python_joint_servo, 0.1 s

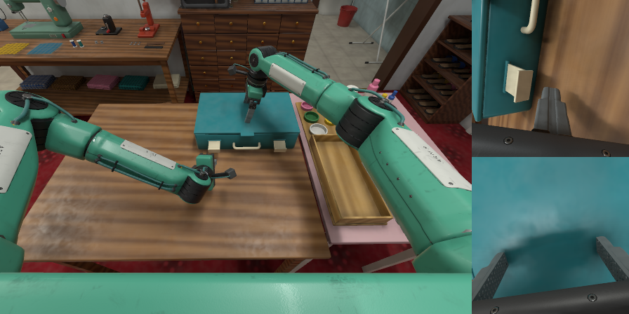R joints 78 8 -76 46 82 -83 -55, 777 -44 118, 0 21 -98, 100 1 0, 110. L joints 84 28 -127 118 5 -72 32, 571 82 42, 81 -14 -57, -58 0 -81, 0. Torso joints 631. Base. Head 0 52. Camera 132 1 635, 62 0 -79, 0 -100 0
right.servo_j([1.357, 0.145, -1.329, 0.799, 1.439, -1.444, -0.967])
right.gripper.move(0.110)
left.servo_j([1.474, 0.481, -2.214, 2.051, 0.083, -1.258, 0.561])
left.gripper.move(0.000)
torso.move(0.631)
base.move(0.000, 0.000, 0.000)
head.move(0.001, 0.901)

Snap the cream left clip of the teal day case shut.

right.servo_j([1.352, 0.141, -1.329, 0.790, 1.436, -1.439, -0.972])
